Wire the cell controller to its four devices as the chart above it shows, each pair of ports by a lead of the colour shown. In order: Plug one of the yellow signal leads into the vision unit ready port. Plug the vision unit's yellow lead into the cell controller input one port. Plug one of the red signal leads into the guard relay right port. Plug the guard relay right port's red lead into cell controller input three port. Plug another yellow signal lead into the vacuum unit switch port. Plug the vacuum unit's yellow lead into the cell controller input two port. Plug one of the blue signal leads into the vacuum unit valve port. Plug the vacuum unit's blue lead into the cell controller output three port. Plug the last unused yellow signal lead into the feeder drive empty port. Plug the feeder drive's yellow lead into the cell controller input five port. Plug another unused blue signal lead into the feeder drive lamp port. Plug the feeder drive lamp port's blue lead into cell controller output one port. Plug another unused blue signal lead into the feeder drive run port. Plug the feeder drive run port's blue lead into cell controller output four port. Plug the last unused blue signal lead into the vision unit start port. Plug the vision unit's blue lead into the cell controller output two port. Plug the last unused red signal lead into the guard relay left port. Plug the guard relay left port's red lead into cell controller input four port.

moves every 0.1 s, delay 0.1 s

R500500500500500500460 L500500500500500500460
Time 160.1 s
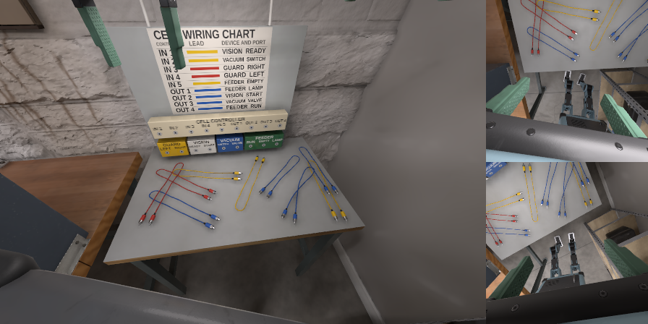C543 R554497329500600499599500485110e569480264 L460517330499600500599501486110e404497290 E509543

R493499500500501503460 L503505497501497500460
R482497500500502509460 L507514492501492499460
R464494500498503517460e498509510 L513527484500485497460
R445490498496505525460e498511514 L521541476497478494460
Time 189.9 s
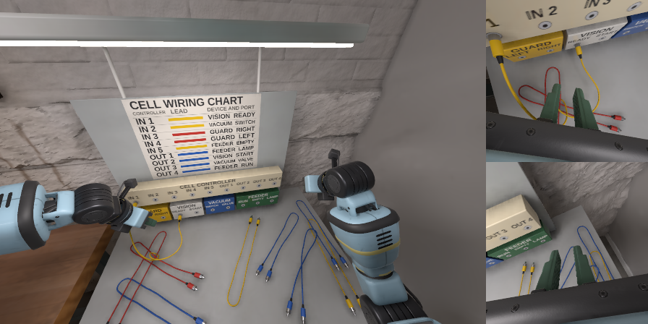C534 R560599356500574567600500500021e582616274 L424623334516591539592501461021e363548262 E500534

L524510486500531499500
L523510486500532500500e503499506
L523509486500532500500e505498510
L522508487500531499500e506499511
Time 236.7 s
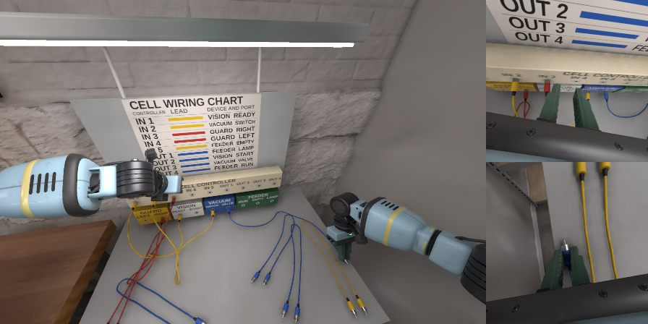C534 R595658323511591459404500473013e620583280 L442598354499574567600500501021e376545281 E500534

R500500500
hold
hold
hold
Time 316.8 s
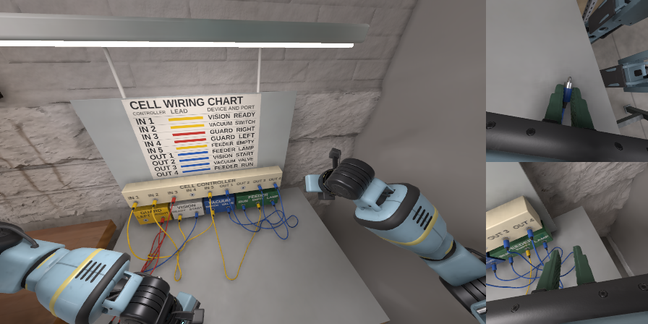C534 R560599356499575567600500501021e616591278 L473658271540591487467501406013e383572284 E500534

L502478505500499500500
L509469520500493500500
L516467536499485500500
L521470547499479501500e511485514
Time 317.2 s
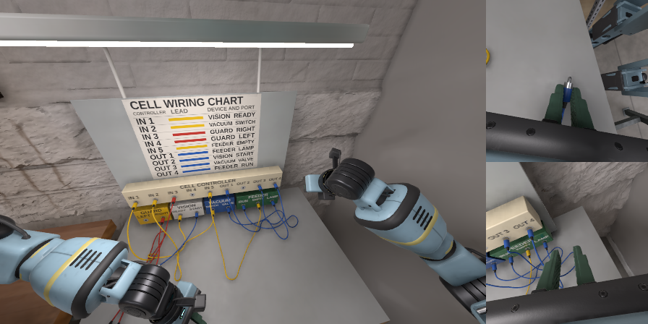C534 R560599356499574567600500501021e616591278 L476646280541591491478500403013e383566286 E500534

L521477550500475501500e514491515
L520482547501472501500e514498512
L517484542500470500500e514503510
L515485538500469500500e514503510
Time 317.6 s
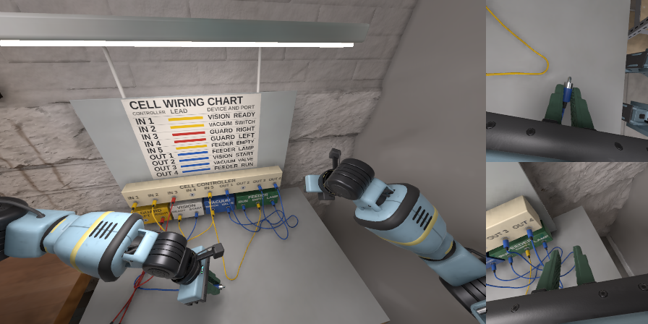C534 R560598356499574567600500501021e616591278 L485638300540591507518500402013e389564292 E500534

L513488535500469501500
L512487533500469501500
L511488532500468501500
L510489531500468500500
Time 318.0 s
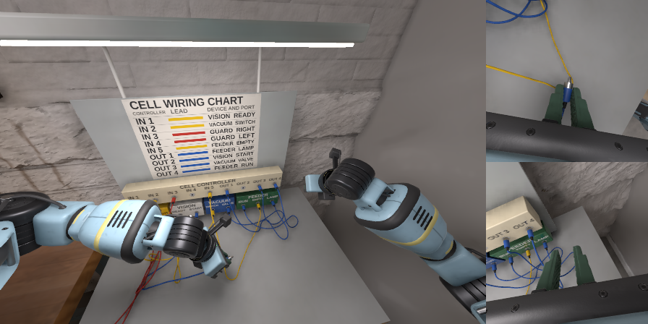C534 R560599355499575567600500501021e616591278 L490632315532592524561500421013e397566297 E500534

L510488530500469500500
L511488531500469501500e528499513
L511487532500469501500e532497514
L512486534500469500500e533496513
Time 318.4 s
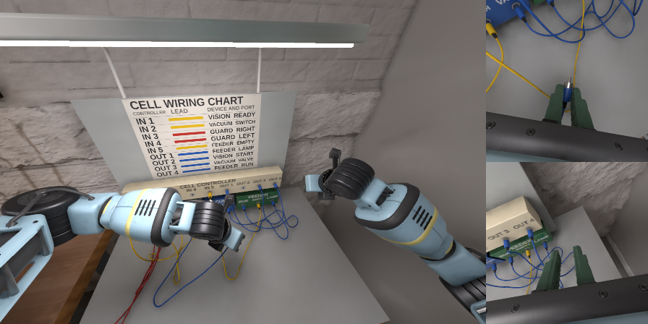C534 R560598356499574567600500501021e616591278 L494627329517592536590500457013e409566303 E500534

L513486536499469500500
L516482542499471500500
L518482546500473500500
L518485550500477500500
